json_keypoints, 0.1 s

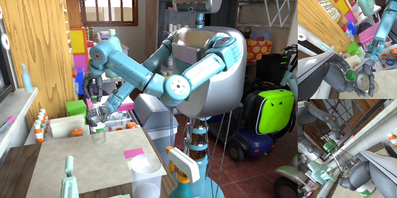R 579 162 118, -4 100 -7, 100 4 1, 21, tips 17 25 122, 21 67 123, 4 55 123. L 580 128 220, 0 0 -100, -50 87 0, 46, tips 15 -16 124, 21 -77 125, 4 -78 125. Camera 603 959 522, -28 -89 -36, -95 30 0
{"right": {"points": [584.0, 42.3, 126.5, 558.9, 161.1, 118.1, 599.6, 162.7, 118.4], "thumb": [17.5, 25.3, 122.4], "index": [20.9, 66.8, 123.1], "middle": [4.4, 55.3, 123.4]}, "left": {"points": [580.2, 127.7, 339.7, 563.7, 156.0, 219.6, 596.7, 99.0, 219.7], "thumb": [15.0, -16.4, 124.5], "index": [21.1, -77.1, 125.2], "middle": [4.2, -77.5, 124.9]}}

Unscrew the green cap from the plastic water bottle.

{"right": {"points": [584.5, 41.0, 117.7, 568.7, 160.2, 109.2, 591.3, 161.0, 109.2], "thumb": [17.5, 53.3, 113.4], "index": [19.9, 53.8, 120.1], "middle": [4.5, 45.4, 118.3]}, "left": {"points": [581.3, 127.9, 339.0, 564.6, 156.2, 218.9, 597.6, 99.2, 219.0], "thumb": [15.1, -16.2, 124.5], "index": [21.0, -76.8, 125.2], "middle": [4.3, -77.7, 125.0]}}
